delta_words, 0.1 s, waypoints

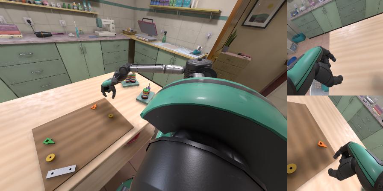R -170 415 469, 0 100 -5, -98 1 22, 21, tips 15 22 125, 15 72 125, 7 44 74, -10 40 66, -21 39 60. L -575 293 -112, 12 97 22, 87 0 -49, 31, tips 15 -15 124, 15 -79 125, 6 -44 74, -10 -40 66, -21 -39 60. Base. Head -61 36. Camera 1294, 8 63 77, 99 -12 0

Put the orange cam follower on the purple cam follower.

R left 46 down 16 near 24 tipaway 0 open 1t500500500i500500500m500500500r500500500l499501499 L away 1 tipaway 0 open 1i500500501m500500500r500500500l500500500 B500500500 E501500
